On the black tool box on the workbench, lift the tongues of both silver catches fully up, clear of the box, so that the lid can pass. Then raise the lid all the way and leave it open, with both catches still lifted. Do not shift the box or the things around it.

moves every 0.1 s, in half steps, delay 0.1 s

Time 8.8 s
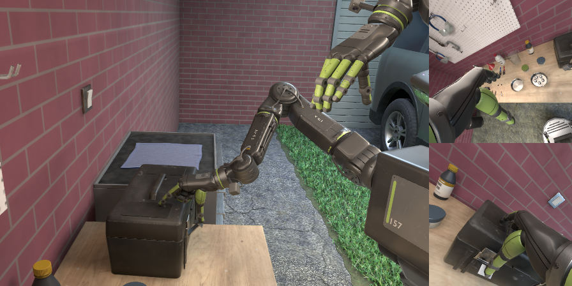C518 R478631494454589502411454505077t515476618i522601626m506536572r490534563l479538554e555562550 L558535422501600500590499543096t515512623i521394624m504394625r487393622l472396602e628524385

R516488498t501502501
hold
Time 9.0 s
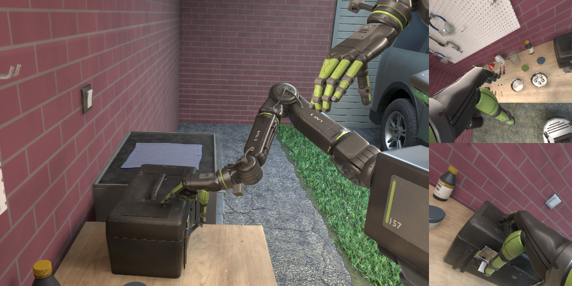C518 R479630494452588503412452505076t515477619i522600626m506536572r490534563l479538554e555562551 L557535421501600500590499543096t515512623i521394624m504394625r487393622l472396602e628524385

hold
hold
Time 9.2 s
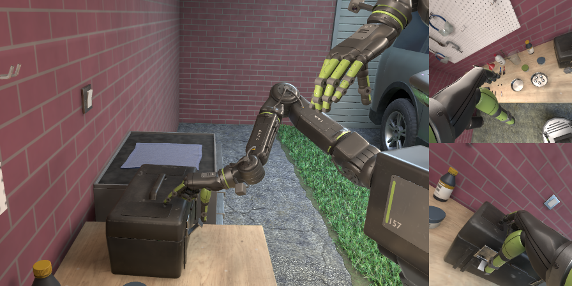C518 R480629494452588503413452505073t516479619i522597627m506536572r490534563l479538554e556562551 L557535421501600500590499543096t515512623i521394624m504394625r487393622l472396602e628524385

R506498499
R522494503499500494500e513492508
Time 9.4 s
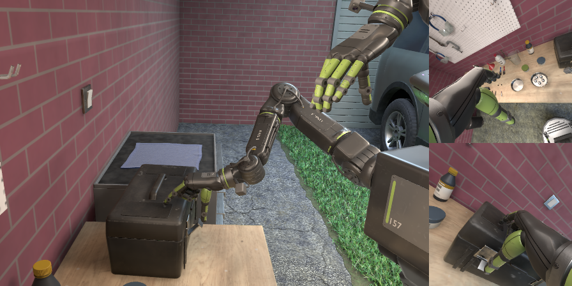C518 R480629494452587503413452505072t516479620i521597627m506536572r490534563l479538554e556562551 L558535421501600500590499543096t515512623i521394624m504394625r487393622l472396602e628524385

R540490505499500488500e526486515
R556488505500500482500e534480518
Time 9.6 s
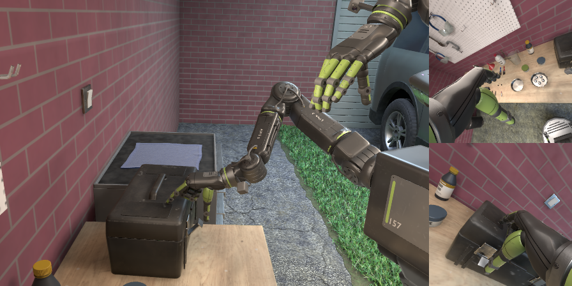C518 R483629495454589502411454505072t516479620i521597627m506536572r490534563l479538554e557561552 L557535421501600500590499543096t515512623i521394624m504394625r487393622l472396602e628524385

R564488502499500476500e537474514
R559486497499500474500
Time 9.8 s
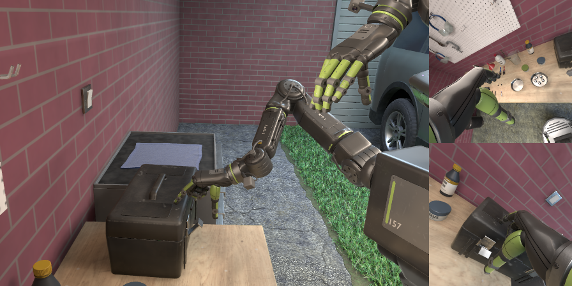C518 R489628495461592502408461505072t516479620i521597627m506536572r490534563l479538554e560560554 L558535421501600500590499543096t515512623i521394624m504394625r487393622l472396602e628524385

R549492496499500474500
R534506498499500476500
